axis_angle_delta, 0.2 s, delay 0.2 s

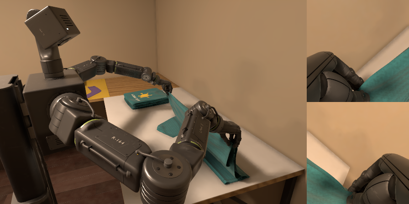R 577 -321 184, 26 -6 -96, 94 -19 27, 0, tips 12 32 105, 18 44 106, 6 45 106, -11 39 103, -23 40 92. L 697 302 173, 27 -5 -96, -94 18 -27, 0, tips 14 -32 105, 18 -45 106, 7 -44 106, -10 -39 102, -23 -40 92. Base. Camera 57 -748 601, 41 83 -37, 89 -46 -5

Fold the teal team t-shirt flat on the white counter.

right position: -3.1 0.5 -0.2; rotation: 0.35 0.94 -0.01 2.2; thumb: 0.4 3.5 -2.0; index: -0.2 -1.9 -0.9; middle: -0.1 -1.2 -0.6; ring: 0.0 0.0 0.0; little: -0.1 0.1 0.0
left position: -2.8 0.4 -0.2; rotation: -0.04 1.00 0.00 2.0; gripper: 0.0; thumb: 0.4 -3.4 -1.8; index: -0.2 1.9 -0.9; middle: -0.3 1.1 -0.5; ring: 0.0 0.1 -0.1; little: 0.0 0.0 0.0
base: 0.0 0.0 0.0
